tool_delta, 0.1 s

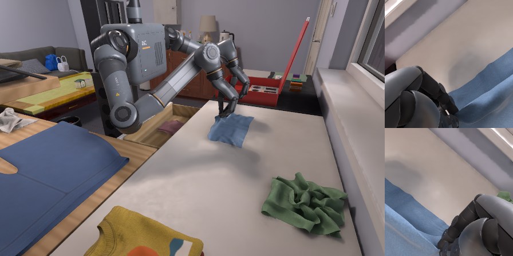R 119 325 746, -17 98 7, 91 19 -38, 0, tips 15 41 124, 24 48 124, 6 52 126, -13 48 121. L 204 330 945, -18 98 7, -90 -20 39, 0, tips 18 -42 122, 24 -57 124, 6 -57 125, -13 -52 121. Base. Camera 1199, 0 47 88, 100 0 0

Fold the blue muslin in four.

R500510503502500500500t508540478i498482490m500485492r500500500 L501491503498500500500t504469483i498519492m500511494r500500500 B500500500
